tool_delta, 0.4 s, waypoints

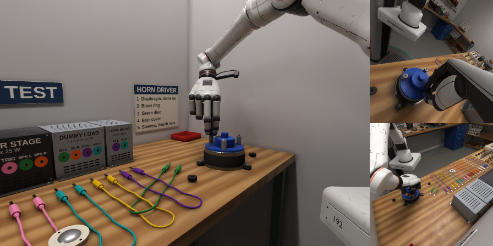R 97 124 727, 0 100 0, -16 0 -99, 17, tips 21 47 176, 33 85 178, 8 85 177, -14 57 86, -30 57 78. Base. Camera 1038, 0 14 99, 100 0 0

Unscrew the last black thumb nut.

R500501500500500462485t500512496i499494499m500494498r499502495l499502495 B500500500
